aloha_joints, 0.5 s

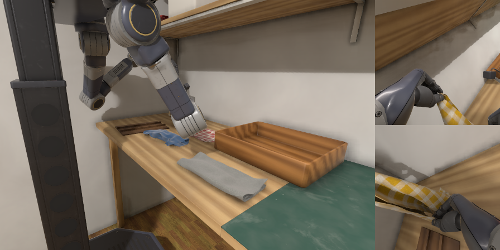R joints -3 34 -58 69 46 -31 80, 465 237 830, -23 92 -30, 89 8 -44, 0, tips 15 39 125, 21 50 126, 4 48 126, -13 47 122, -28 49 109. L joints 84 37 -60 115 80 -57 -30, 495 257 1046, 58 -34 -74, -64 37 -67, 0, tips 15 -38 126, 20 -51 126, 3 -48 126, -13 -47 122, -28 -49 109. Torso joints 554. Base. Camera -116 -705 1070, 56 78 -27, 81 -58 1
[1.474, 0.643, -1.041, 2.010, 1.393, -1.003, -0.528, 0.00, 0.015, -0.038, 0.126, 0.020, -0.051, 0.126, 0.003, -0.048, 0.126, -0.013, -0.047, 0.122, -0.028, -0.049, 0.109, -0.044, 0.589, -1.007, 1.209, 0.810, -0.547, 1.391, 0.00, 0.015, 0.039, 0.125, 0.021, 0.050, 0.126, 0.004, 0.048, 0.126, -0.013, 0.047, 0.122, -0.028, 0.049, 0.109, 0.554, 0.000, 0.000, 0.000]

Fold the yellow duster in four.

[1.474, 0.651, -1.043, 2.022, 1.354, -1.004, -0.486, 0.00, 0.017, -0.056, 0.120, 0.020, -0.041, 0.122, 0.004, -0.043, 0.124, -0.013, -0.047, 0.122, -0.028, -0.050, 0.109, 0.026, 0.534, -1.014, 1.347, 0.643, -0.646, 1.427, 0.00, 0.017, 0.056, 0.120, 0.020, 0.041, 0.123, 0.005, 0.044, 0.123, -0.013, 0.047, 0.122, -0.028, 0.049, 0.109, 0.554, 0.000, 0.000, 0.000]
